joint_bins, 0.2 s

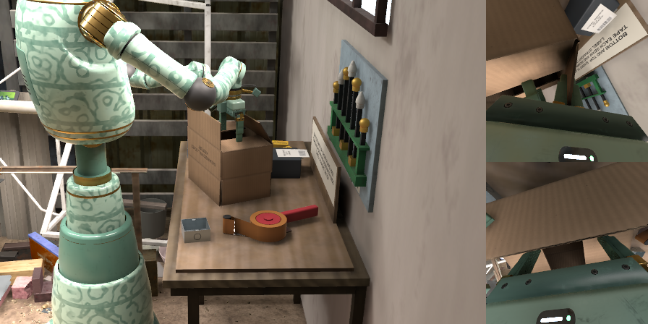R joints 51 28 -65 92 92 -114 88, 440 -140 1016, 0 0 -100, 7 -100 0, 110. L joints 27 10 -42 88 55 -57 -48, 498 -48 1040, 45 -68 -58, 83 7 56, 3. Torso joints 522. Base. Camera -275 -1901 1693, 37 85 -38, 92 -39 2

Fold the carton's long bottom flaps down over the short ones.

131 130 127 133 134 124 133 255 117 130 126 135 103 154 112 0 128 128 128 128
